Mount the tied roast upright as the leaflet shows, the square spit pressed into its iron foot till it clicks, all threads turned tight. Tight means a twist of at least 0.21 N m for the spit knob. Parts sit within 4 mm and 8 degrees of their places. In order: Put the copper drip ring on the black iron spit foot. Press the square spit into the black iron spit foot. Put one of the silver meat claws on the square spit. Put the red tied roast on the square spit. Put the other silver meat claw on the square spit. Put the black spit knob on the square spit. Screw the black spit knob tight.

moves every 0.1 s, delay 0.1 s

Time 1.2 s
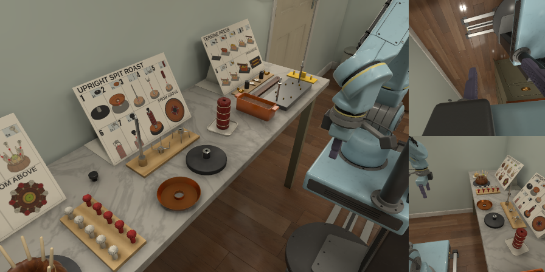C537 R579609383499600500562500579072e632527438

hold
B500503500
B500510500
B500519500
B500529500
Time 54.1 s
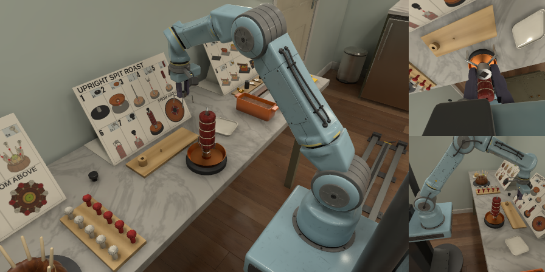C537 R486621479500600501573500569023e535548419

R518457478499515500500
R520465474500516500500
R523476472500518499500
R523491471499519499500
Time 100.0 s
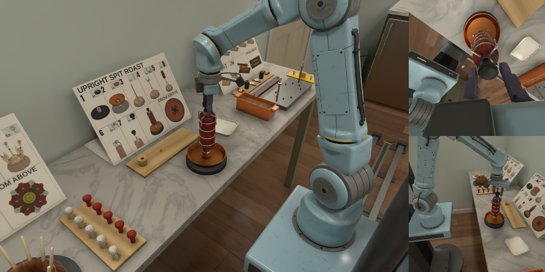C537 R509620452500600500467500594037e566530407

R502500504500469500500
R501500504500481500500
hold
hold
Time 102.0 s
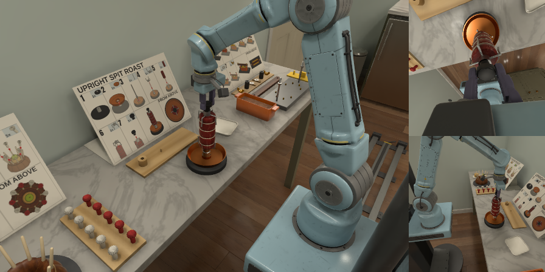C537 R505620453500600500574500567030e561531406

R498500506499553499500
R499500507500554500500
R501500507500556500500
R502500507500556499500
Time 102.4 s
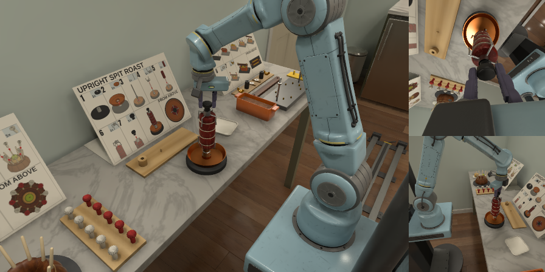C537 R504620456500600500600500493030e558532406

R504500507499556499500
R505500506499555499500
R506501505499555499500
R507501503499556499500
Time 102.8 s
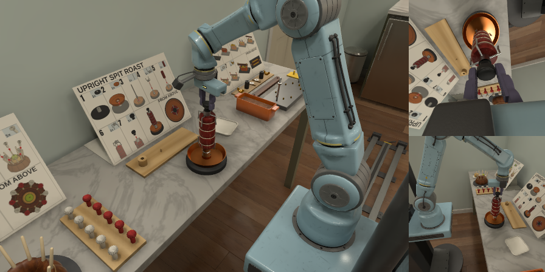C537 R505620459499600500562501421030e555532404

R507501502499551499500
R506501501499540499500
R505501500499530499500
R504501499499524500500
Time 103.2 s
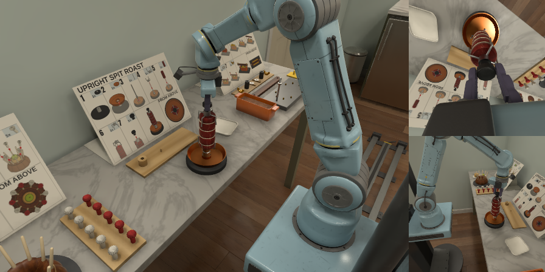C537 R508620460500600501498501400030e553532402

R503500499499520500500
R503500499499516500500
R502500499499512500500
R502500499499509500500
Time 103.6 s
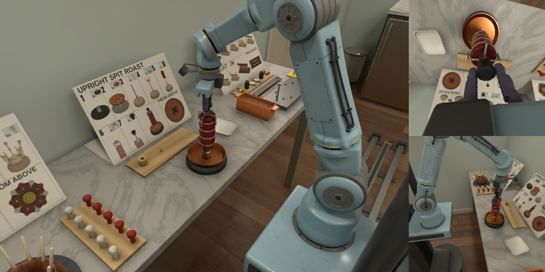C537 R509620459500600501471501404030e553532400

R501500499499507500500
R501500500500506500500
R501500500500504500500
hold
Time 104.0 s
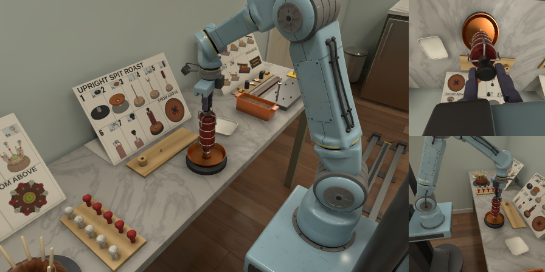C537 R509620459500600500462500407030e553532400

R500500500
hold
hold
R500500500500501500514
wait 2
